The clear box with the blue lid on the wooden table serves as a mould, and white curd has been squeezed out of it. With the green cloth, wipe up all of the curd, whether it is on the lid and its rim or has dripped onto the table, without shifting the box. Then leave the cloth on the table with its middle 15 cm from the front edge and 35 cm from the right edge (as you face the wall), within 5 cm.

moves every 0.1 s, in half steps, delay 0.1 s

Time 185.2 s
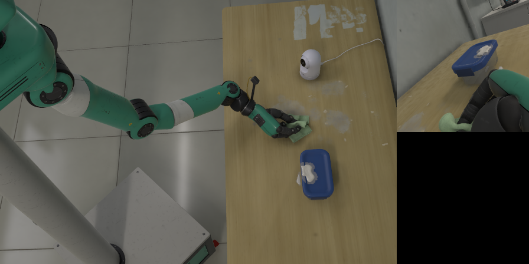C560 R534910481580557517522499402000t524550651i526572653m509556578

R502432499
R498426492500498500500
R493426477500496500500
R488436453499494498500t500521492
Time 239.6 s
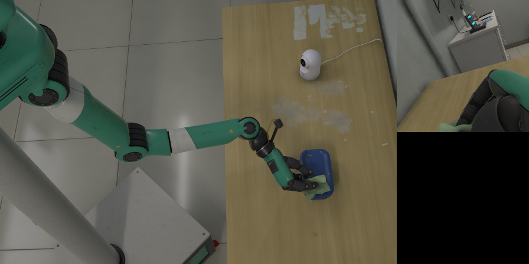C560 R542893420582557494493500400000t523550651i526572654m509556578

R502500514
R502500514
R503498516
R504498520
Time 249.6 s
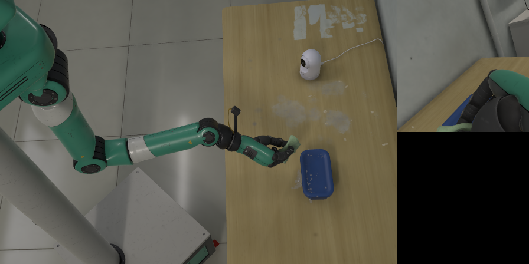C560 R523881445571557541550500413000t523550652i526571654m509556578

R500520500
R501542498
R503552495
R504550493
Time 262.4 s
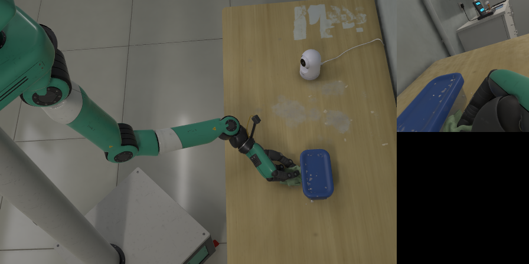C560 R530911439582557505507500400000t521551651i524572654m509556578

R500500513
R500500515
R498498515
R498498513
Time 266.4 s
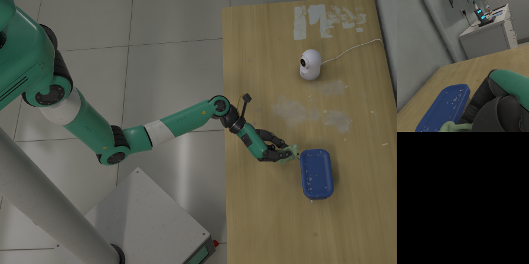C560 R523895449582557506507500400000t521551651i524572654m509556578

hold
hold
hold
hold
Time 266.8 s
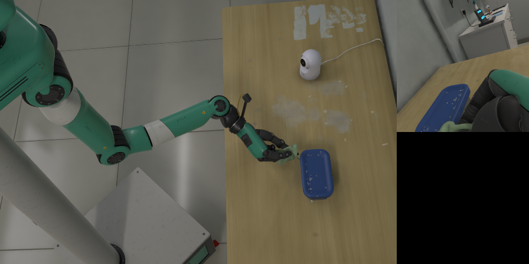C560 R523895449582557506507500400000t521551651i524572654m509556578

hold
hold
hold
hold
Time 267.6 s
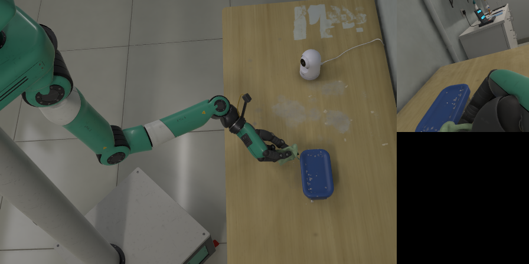C560 R523895449582557506507500400000t521551651i524572654m509556578

hold
hold
hold
hold
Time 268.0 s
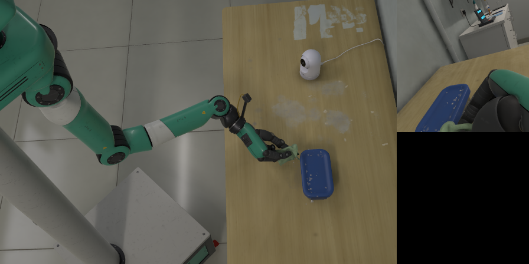C560 R523895449582557506507500400000t521551651i524572654m509556578

hold
hold
hold
hold
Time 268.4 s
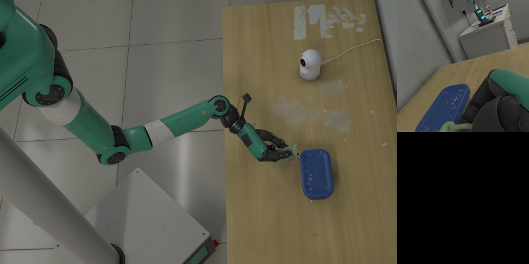C560 R523895449582557506507500400000t521551651i524572654m509556578

hold
hold
R502506479
R506514456
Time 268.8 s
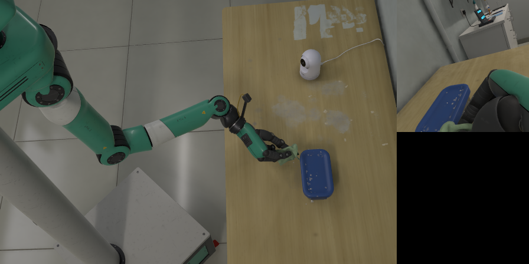C560 R524895447582557506507500400000t521551651i524572654m509556578

R509524453
R512532463
R514536483
R516538504
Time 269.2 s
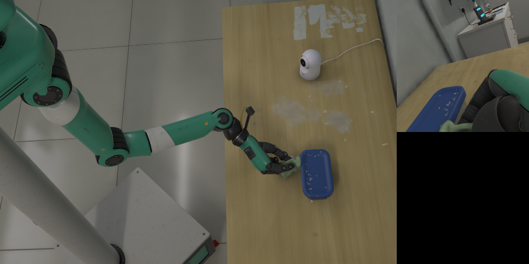C560 R526902440582557506507500400000t521551651i524572654m509556578

R514532512
R512524513
R508520512
R508518512
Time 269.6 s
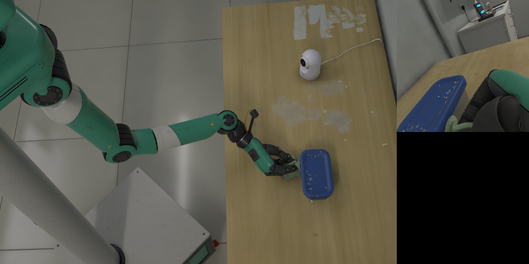C560 R529908442582557505507500400000t521551651i524572654m509556578

R505514511
R505510511
R503506510
R502504508
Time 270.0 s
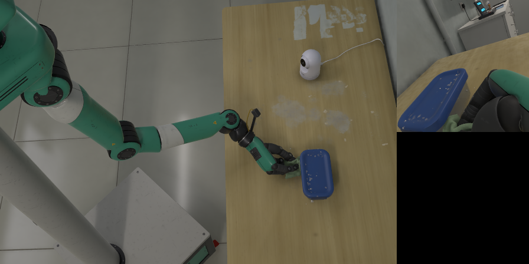C560 R530910445582557505507500400000t521551651i524572654m509556578

R500502508
R500500508
R500500508
R500500508
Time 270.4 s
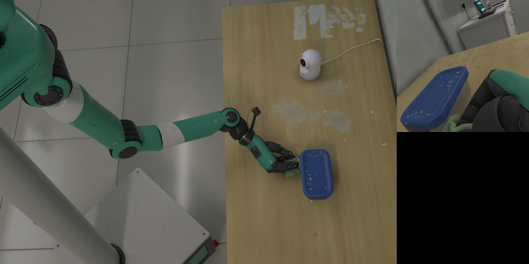C560 R530911446582557505507500400000t521551651i525572654m509556578

R500500508
R500500508
R500500508
R500500506
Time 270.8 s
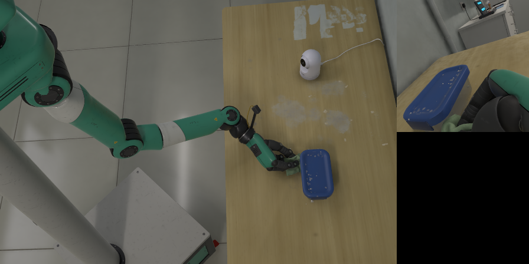C560 R530911448582557505507500400000t521551651i525572654m509556578

R500500506
R500500506
R500500506
R498500507
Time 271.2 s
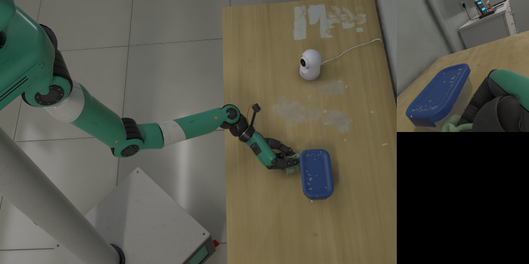C560 R530911450582557506507500400000t521551651i525572654m509556578

R498500509
R500500508
R500500506
R500500506
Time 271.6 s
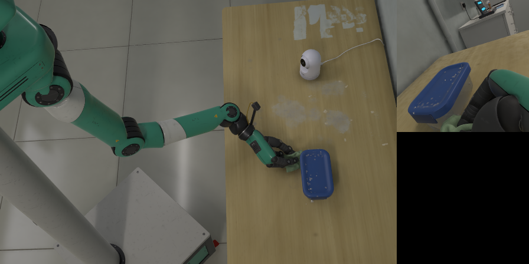C560 R530911451582557505507500400000t521551651i525572654m509556578

R500500506
R500498506
R498498507
R500500506
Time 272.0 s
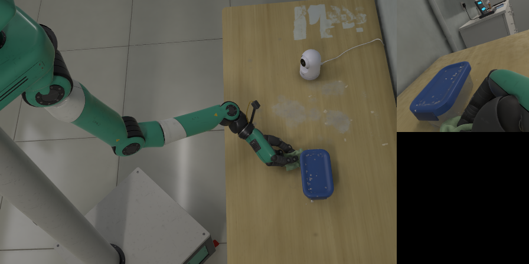C560 R530911453582557506507500400000t521551651i525572654m509556578

R500500506
R500500506
R500500506
R500500506
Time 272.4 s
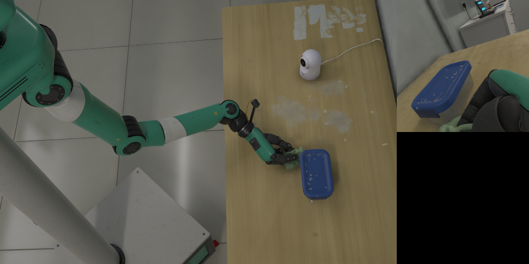C560 R530911454582557506507500400000t521551651i525572654m509556578

R498500507
R498500507
R498500507
R500500506
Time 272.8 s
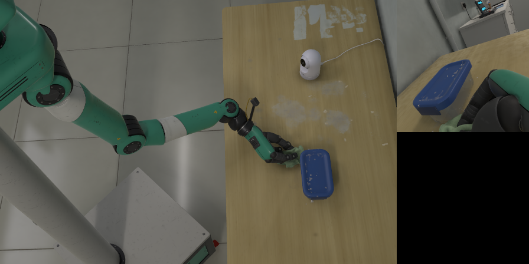C560 R529911455582557505507500400000t521551651i525572654m509556578

R500500506
R500498506
R498500507
R498500507
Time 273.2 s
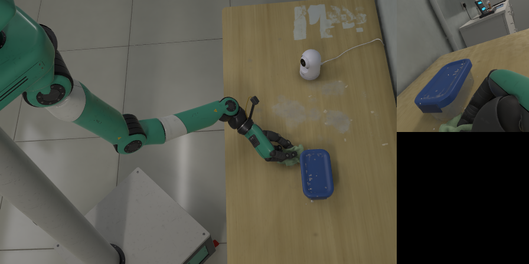C560 R529911457582557505507500400000t521551651i525572654m509556578

R500500506
R500500506
R498500507
R497500505
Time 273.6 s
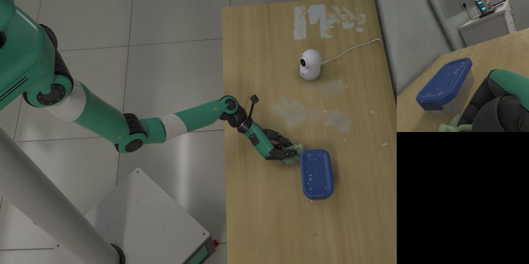C560 R529911458582557506507500400000t521551651i525572654m509556578

R499500504
R500500506
R498500507
R498500507
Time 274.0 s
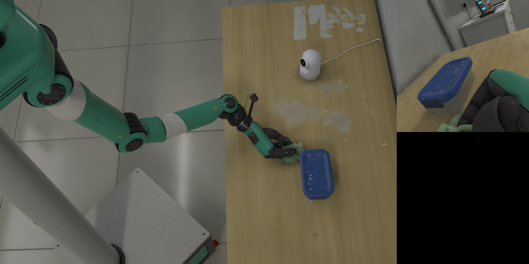C560 R529911460582557506507500400000t521551651i525572654m509556578

R500500506
R500500506
R499500504
R498500507
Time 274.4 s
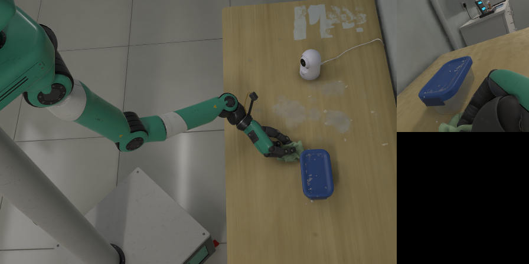C560 R528911461582557505507500400000t521551651i525572654m509556578

R498500507
R500498506
hold
R501500502
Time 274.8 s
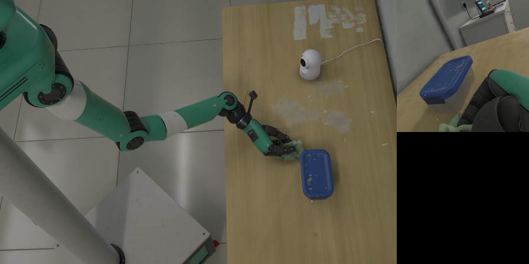C560 R528911462582557505507500400000t521551651i525572654m509556578

hold
hold
hold
hold
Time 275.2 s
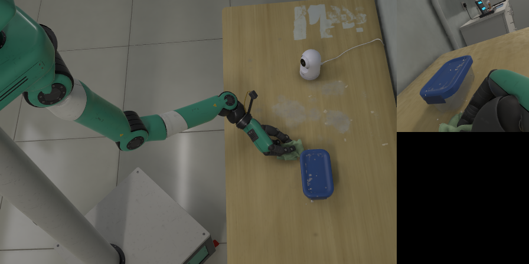C560 R528911462582557506507500400000t521551651i525572654m509556578

hold
hold
hold
hold
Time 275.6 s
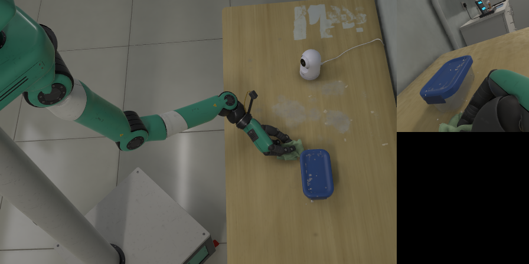C560 R528911462582557506507500400000t521551651i525572654m509556578

hold
hold
hold
hold
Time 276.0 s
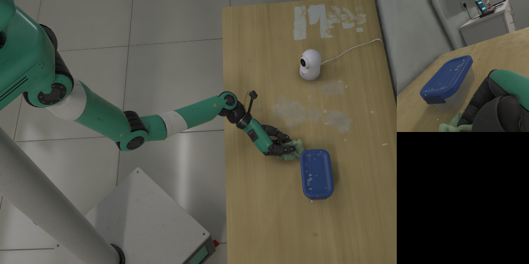C560 R528911462582557506507500400000t521551651i525572654m509556578

hold
hold
hold
hold
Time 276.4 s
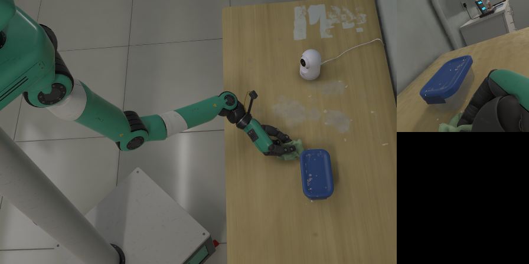C560 R528911462582557506507500400000t521551651i525572654m509556578

hold
hold
hold
hold
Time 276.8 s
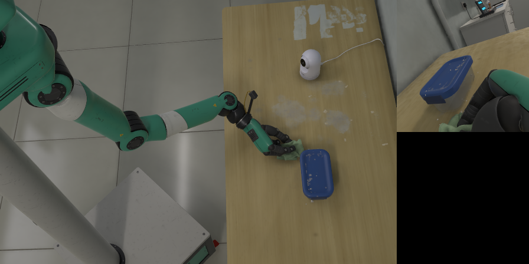C560 R528911462582557506507500400000t521551651i525572654m509556578

hold
hold
hold
hold
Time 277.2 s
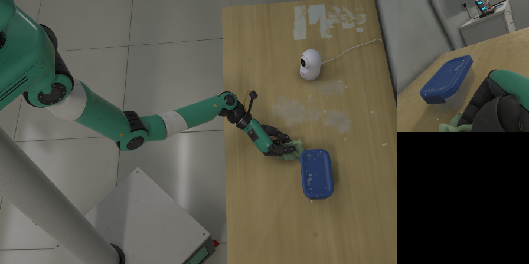C560 R528911462582557506507500400000t521551651i525572654m509556578

hold
hold
hold
hold
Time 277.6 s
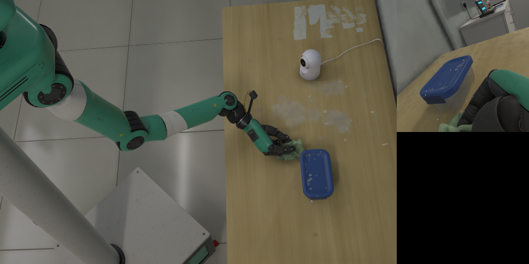C560 R528911462582557506507500400000t521551651i525572654m509556578

hold
hold
hold
hold
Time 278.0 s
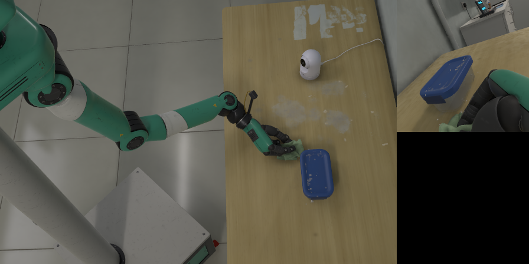C560 R528911462582557506507500400000t521551651i525572654m509556578

hold
hold
hold
hold
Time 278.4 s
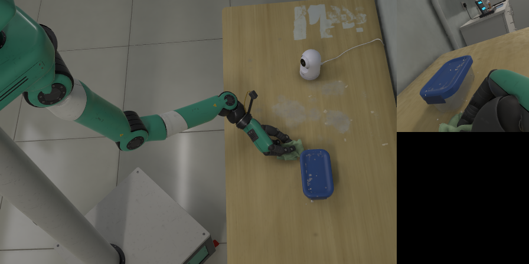C560 R528911462582557506507500400000t521551651i525572654m509556578

hold
hold
hold
hold
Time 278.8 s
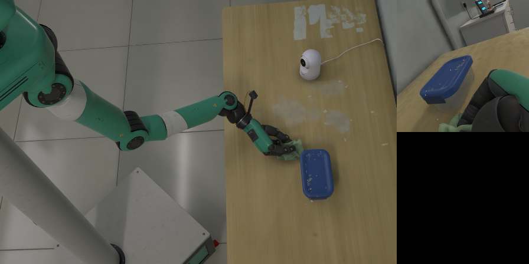C560 R528911462582557506507500400000t521551651i525572654m509556578

hold
hold
hold
hold
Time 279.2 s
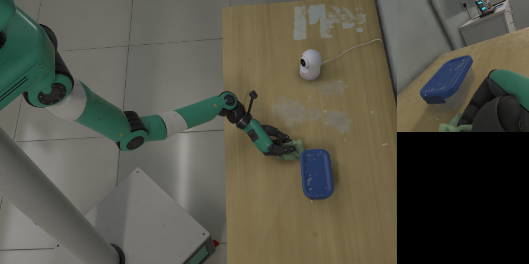C560 R528911462582557506507500400000t521551651i525572654m509556578

hold
hold
hold
hold
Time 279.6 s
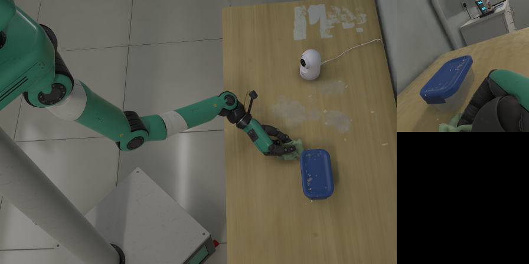C560 R528911462582557506507500400000t521551651i525572654m509556578

hold
R502500501
R507498502501502502500
R509498502
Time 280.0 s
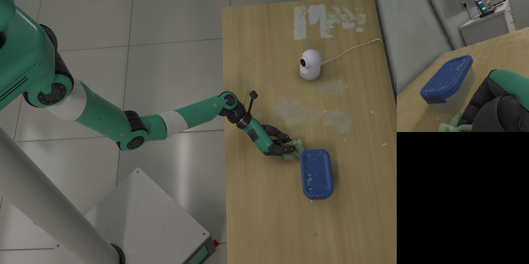C560 R529911462582558505506500400000t521551651i525572654m509556578

R508500500499504502500
R508500500
R509498502501502502500
R509498502501502502500
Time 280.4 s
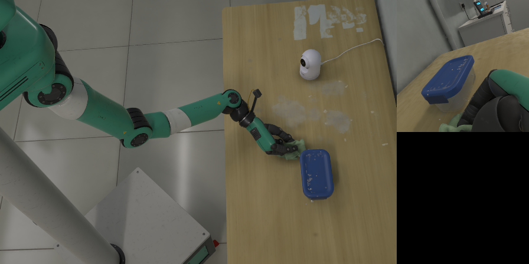C560 R531911462581559503504500400000t521551651i525572654m509556578

R509500502501502502500
R507500502501502502500
R507500502499502502500
R509500502499502502500
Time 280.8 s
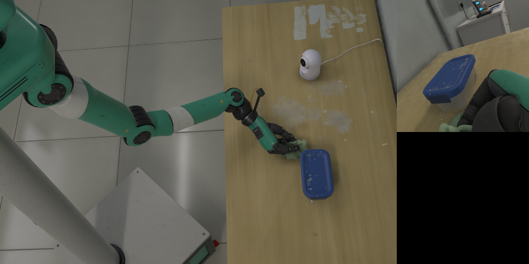C560 R533911462580560502503500400000t521551651i525572654m509556578

R508500500501502502500
R508500500501502502500
R509498502
R509498502500502500500
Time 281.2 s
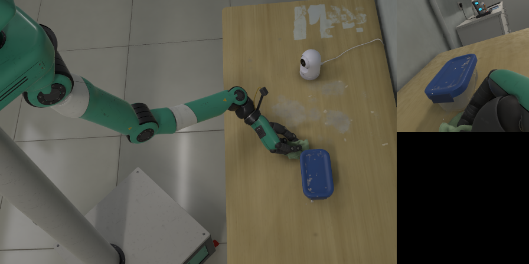C560 R535911463579561501502500400000t521551651i525572654m509556578

R508500500
R508500500501502502500
R507500502
R509500502
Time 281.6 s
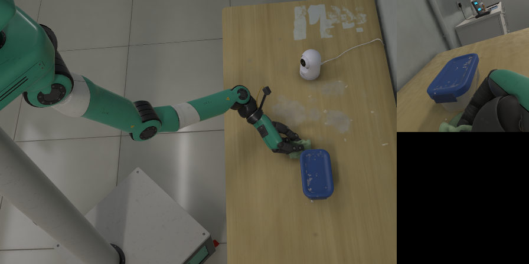C560 R536911463579561500500500400000t521551651i525572654m509556578

R508498500
R508498500
R507500502
R509500502
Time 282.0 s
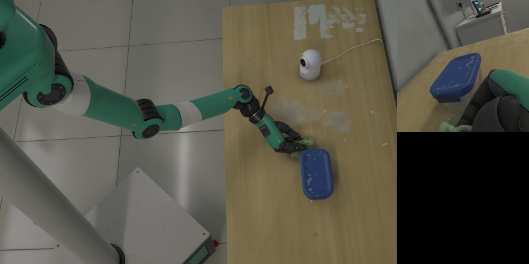C560 R538911463579561500500500400000t521551651i525572654m509556578

R509500502
R509500502
R506500500
R506500500
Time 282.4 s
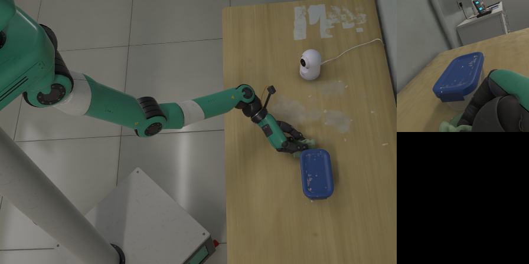C560 R540911463579561500500500400000t521551651i525572654m509556578

R509500502
R509500502
R509498502
R509494502
